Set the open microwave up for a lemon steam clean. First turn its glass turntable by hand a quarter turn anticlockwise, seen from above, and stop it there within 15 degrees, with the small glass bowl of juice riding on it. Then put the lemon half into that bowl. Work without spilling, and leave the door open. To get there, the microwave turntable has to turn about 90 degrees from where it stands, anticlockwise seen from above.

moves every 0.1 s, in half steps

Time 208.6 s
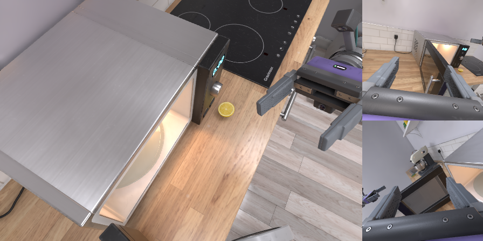C562 R541576290423507437444539573094e621539269 L534587163437507577577497564094e629536122

R500500500500500500460
R495500499502504496460
R486500497505508492460
R477502493510514489500
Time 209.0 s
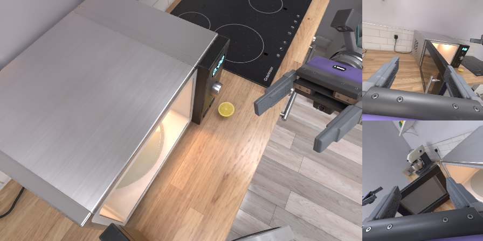C562 R539576289420512441449539577094e623539267 L534587163437507577577497564094e629536122

R467504492514520485500
R460506491516526481500
R457508491518528480500
R457512491518526480460
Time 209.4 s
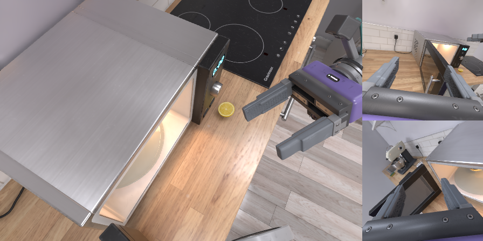C562 R530577287414530459470534589067e629537259 L534587163437507577577497564094e629536122

R457514491516526481460
R455520492516528481460
R455524492516528481460
R453530491516528481460
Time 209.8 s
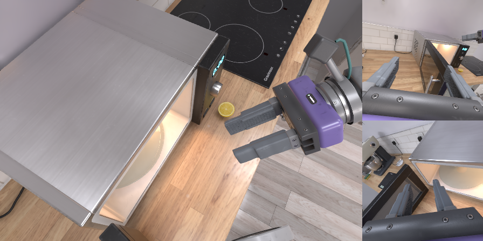C562 R520582285414547482494525597036e629535252 L534587163437507577577497564094e629536122

R450538490517528483460
R447548490517528483471
R444560489517528483500
R443572490517528485500
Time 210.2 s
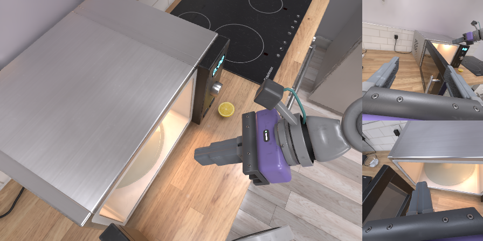C562 R508594283420559508518511598000e620532248 L534587163437507577577497564094e629536122

R441584491514526489500
R444592492512522493500
R448594491511518496500
R454596493509514499500
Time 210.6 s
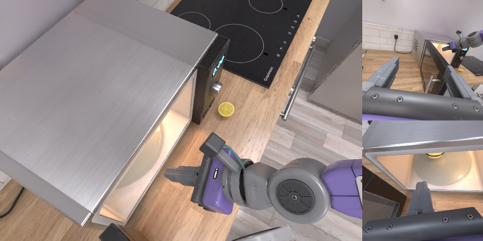C562 R496615281426562526534501594000e601532254 L534587163437507577577497564094e629536122

R459600494505510501500
R461600493505506504500
R465596496503504505500e412564583
R472580496503504505500
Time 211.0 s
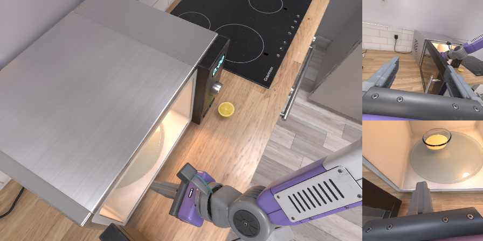C562 R488636280425559531538500592000e581543273 L534587163437507577577497564094e629536122

R481556500
R490532499499500503500
R497512499499500503500
hold
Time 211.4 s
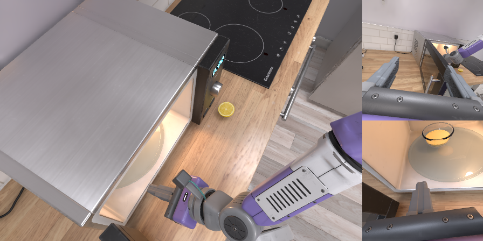C562 R486642280424557532539500592000e574551280 L534587163437507577577497564094e629536122

hold
R498502501
R484512508499500498500
R464522514
R444528520500500496500
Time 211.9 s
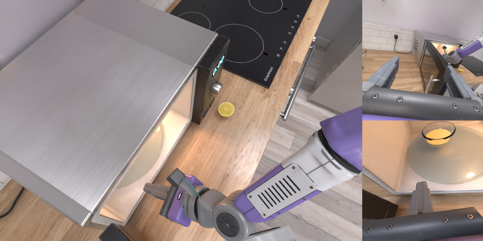C562 R482645281425558532539500592000e571554281 L534587163437507577577497564094e629536122

R434532523499500494500
R434530526497500495500
R437524526498500497500
R442520523498500497500
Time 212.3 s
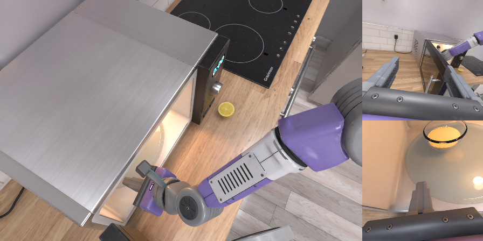C562 R467651287427561531539500592000e562563284 L534587163437507577577497564094e629536122

R450520521500500496500
R467522515
R486524508
R511516510500502500500
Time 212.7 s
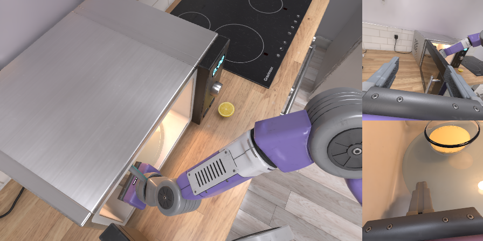C562 R459656290428563530539500592000e556569284 L534587163437507577577497564094e629536122

R534510514499506498500
R548510525499508498500
R555510533499508498500
R555510542499508498500
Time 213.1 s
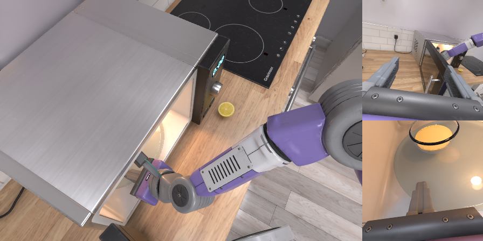C562 R468655294429563533542500591000e561566286 L534587162437507577577497564094e629536122

R549510547499508498500
R544510550501508497500
R539510554502510499500
R533510559500510500500
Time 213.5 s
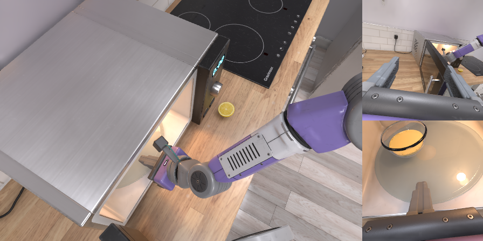C562 R478655304431562537548500588000e568563289 L535587162437507577577497564094e629536122

R526510563499508498500
R518510566499508498500
R510510567499508498500
R502510566499508498500
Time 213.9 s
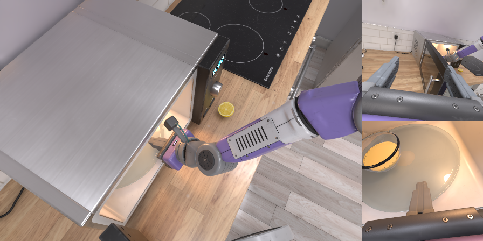C562 R483655317434563541553500585000e572563292 L535587162437507577577497564094e629536122

R496510563500508500500
R493510551500506500500
R491510536499504498500
R494510517
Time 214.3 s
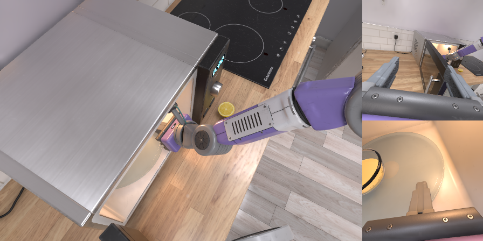C562 R483655329436562545557499582000e571565293 L535587163437507577577497564094e629536122

hold
hold
R504498495498500501540
R512486488498500501540
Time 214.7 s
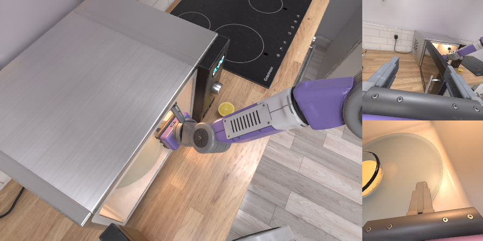C562 R483655329436563544557500582000e572565293 L534587163437507577577497564094e629536122

R537478476500500500540
R565480456501500502540
R580484447499502503540
R587490450498502501540
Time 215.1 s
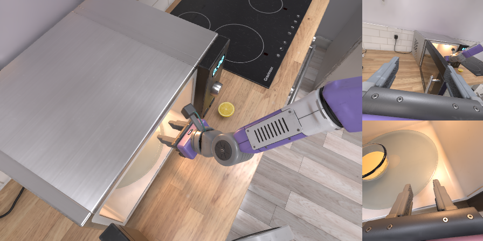C562 R495651321435562545557500582050e580557290 L534587163437507577577497564094e629536122

R594506467488502496500
R599520490480504491500
R598522520482510490500
R595516546489516493500
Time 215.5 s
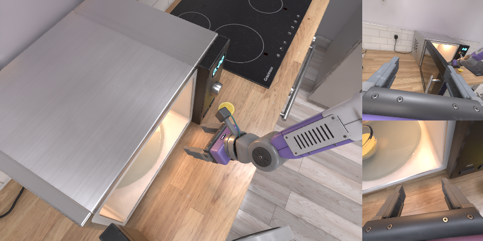C562 R516654318441569541561506579076e589549286 L534587163437507577577497564094e629536122

R589504563498522497500
R584494573506526499500
R579488577510528501500
R572486573513526502500
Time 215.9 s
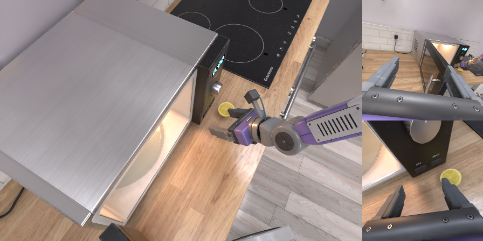C562 R535653333450569553575504566076e595547284 L534587163437507577577497564094e629536122

R556488558513520502500
R535492539510514501500
R517496520
R506498506502502499500
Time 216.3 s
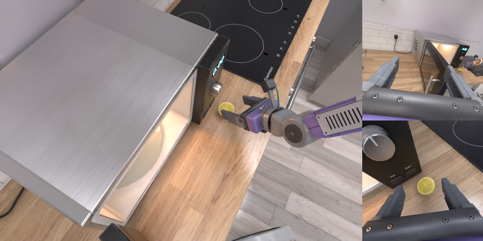C562 R544651343456564562582500558076e596547284 L534587163437507577577497564094e629536122

hold
hold
R493520509500500500497
R487540517
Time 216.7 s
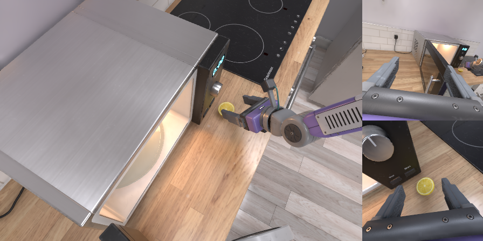C562 R544653343456564563582500558076e596548286 L534587162437507577577497564094e629536122

R486550523
R485550525
R487542522
R490532515500500500497
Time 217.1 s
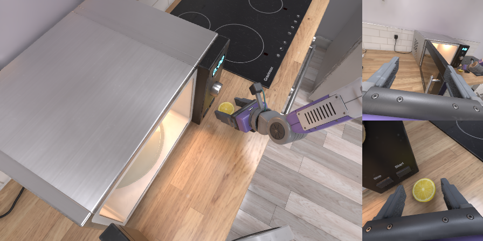C562 R541663349456564563582500558073e595558296 L534587163437507577577497564094e629536122

R493516509
R498504501500500500497
hold
R500500500500500500497
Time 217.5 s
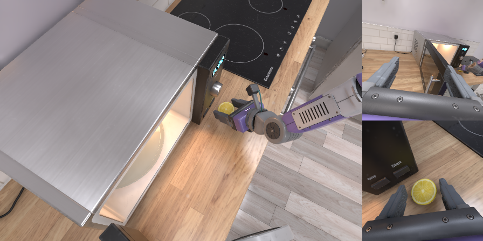C562 R540665350456564563582500558067e595560298 L534587163437507577577497564094e629536122

R500500500
R500500500500500500497
hold
R500500500500500500497
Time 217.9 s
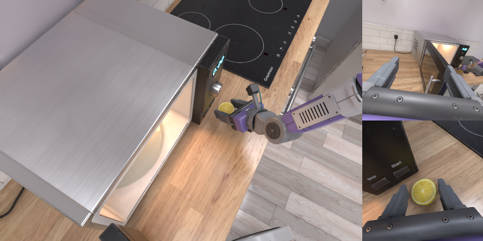C562 R540665350456564563582500558061e595560298 L534587163437507577577497564094e629536122

hold
R500500500500500500497
hold
R500500500500500500497
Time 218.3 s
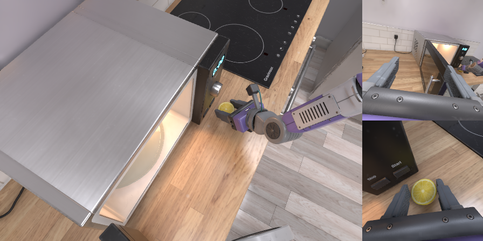C562 R540665350456564563582500558055e595560298 L534587163437507577577497564094e629536122

hold
R500500500500500500497
hold
R500500500500500500497
hold
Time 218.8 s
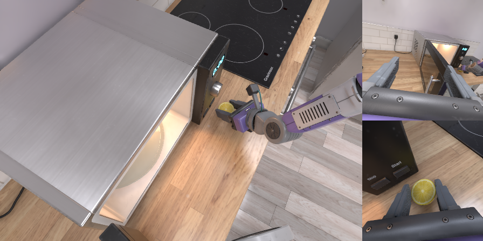C562 R540665350456564563582500558049e595560298 L534587163437507577577497564094e629536122

hold
R499496498500500500497
R497482495
R495466487
R494464466504494502500
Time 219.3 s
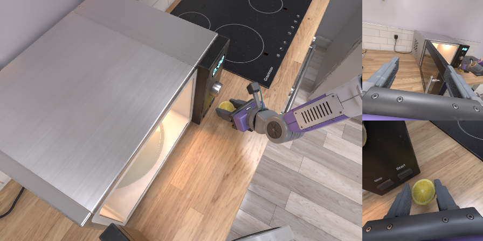C562 R539662348456564563582500558048e595557295 L534587163437507577577497564094e629536122

R489472443508488502500
R472484430513484506500
R450490425514480512500
R434484425512478516500e490518515
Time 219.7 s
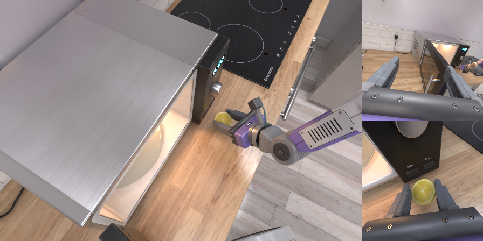C562 R533657334445556562574498567048e593555293 L534587163437507577577497564094e629536122

R430474430513478518500e489518513
R427468432513478518500
R425466433511478519500
R423464434511480519500
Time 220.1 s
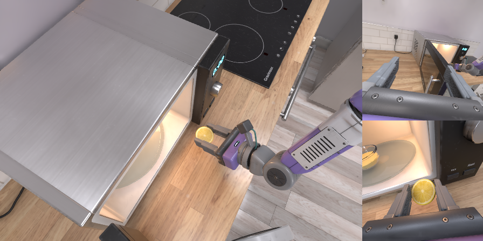C562 R517650318429542556562501579048e590558295 L534587163437507577577497564094e629536122

R424462436511480519500
R424460436511480519500
R426462439511480519500
R427462441511480519500
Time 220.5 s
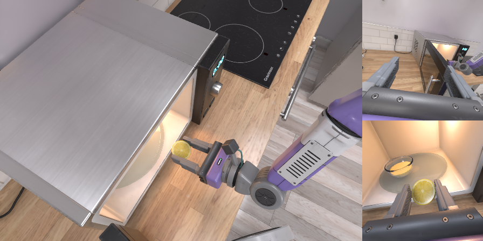C562 R500642304416526547549501587048e583563297 L534587163437507577577497564094e629536122

R434464444510482517500
R449472458508486514500
R467482473505490509500
R486490488
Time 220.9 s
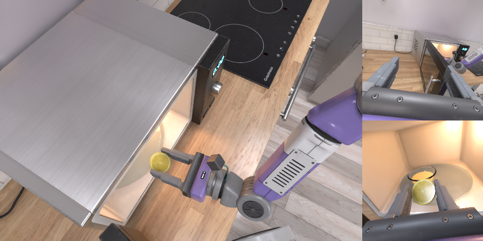C562 R488636295409515539539500592048e578567297 L534587163437507577577497564094e629536122

R495496496501498502500
hold
hold
R484502508501500502500
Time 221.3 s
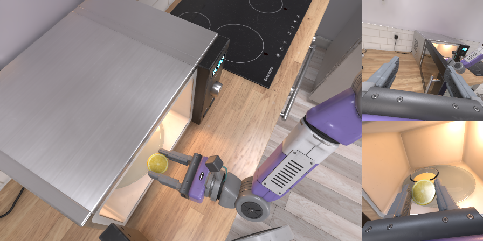C562 R487635294409514538539500592048e577567297 L534587163437507577577497564094e629536122

R463502515502500503500
R440502524502500508500
R427502530502500508500
R424502532503500505500
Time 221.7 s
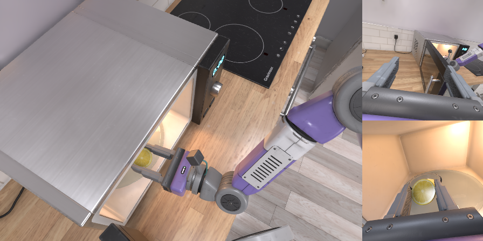C562 R475636299408509539539500592048e572574300 L534587163437507577577497564094e629536122

R425502531502500503500
R429506529500500500500
R432510527498500497500
R443520522496500489500
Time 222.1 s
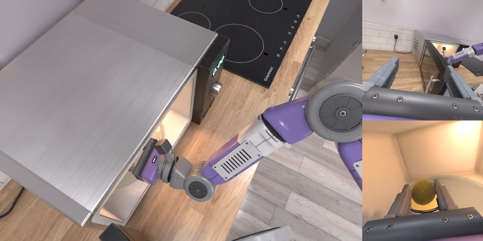C562 R459637306408508539539500592048e566582300 L534587163437507577577497564094e629536122

R457528519494500483500
R470526513493500481500
R481522507491500482500
R490514503491500482500
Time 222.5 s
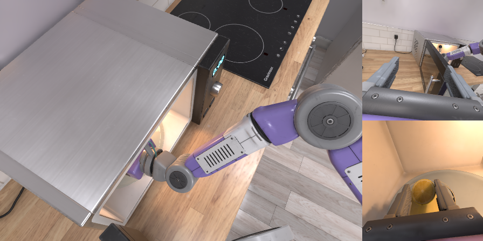C562 R452643309410523538539500592048e562582297 L534587163437507577577497564094e629536122

R497512502491500482500
R498510501492500484500
R498510501494500483500
R498510504495502484500
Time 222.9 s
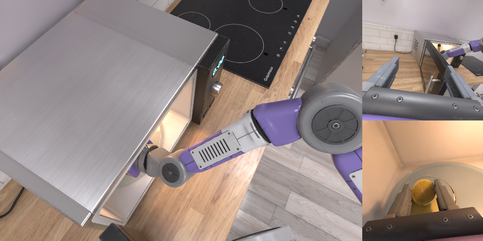C562 R451646309414537536539500592048e561578295 L534587163437507577577497564094e629536122

R498508501496500489500
R500504500496500493500
hold
R500500500
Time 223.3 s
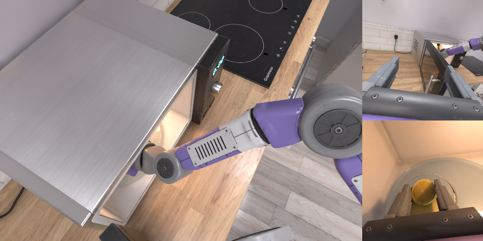C562 R451646310417542535539500592048e560577293 L534587163437507577577497564094e629536122

hold
R500500500500500500510
hold
hold
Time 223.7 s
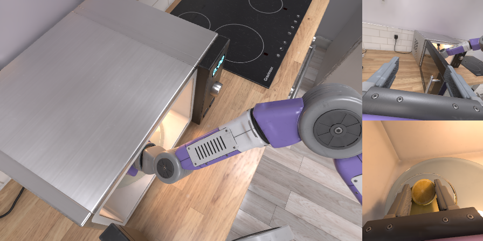C562 R451647310417543535539500592048e560577293 L534587163437507577577497564094e629536122

hold
hold
hold
R500500500501500502500
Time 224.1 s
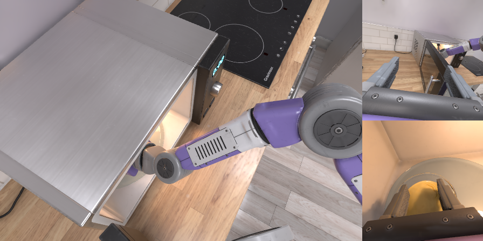C562 R451646310417542535539500592058e560577293 L534587163437507577577497564094e629536122

R500496500503500505500
R502492499504500511500
R503488498508500516500
R505484497510500520500
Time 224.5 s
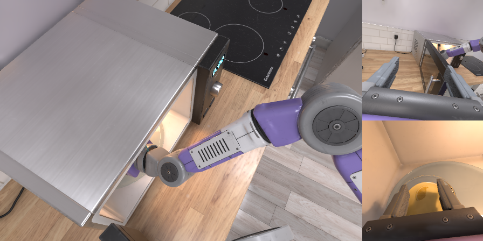C562 R451645309414534537539500592058e561579295 L534587163437507577577497564094e629536122

R519478493509500523500
R536476486510500524500
R557478475507500519500
R574482467504500511500
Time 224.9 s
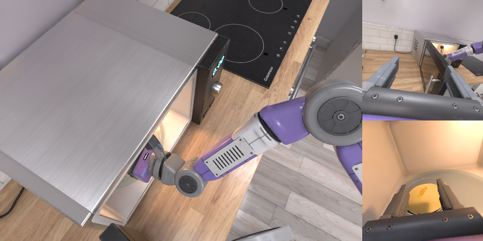C562 R459640306409518539539500592058e566579299 L534587163437507577577497564094e629536122

R584486466503500505500
R590494463500498500500
R590496463498496492500
R586492465495492484500
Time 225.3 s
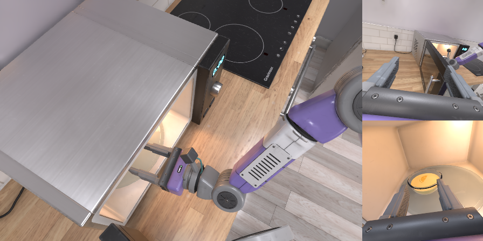C562 R478638298409518537538500593058e575570298 L534587163437507577577497564094e629536122

R578488467494488478500
R569486468491486473500
R562488472490486471500
R557490475492486475500
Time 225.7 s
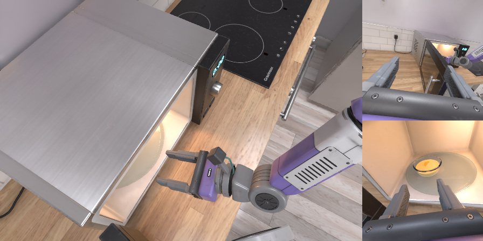C562 R494635291411536526528500596058e586551286 L534587163437507577577497564094e629536122

R544492480495488480500
R531496489496492486500
R514498496498498492500
hold
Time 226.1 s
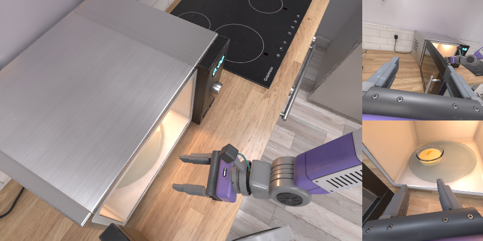C562 R502634288414547520523500597058e591542275 L534587163437507577577497564094e629536122

hold
R500500500
hold
hold
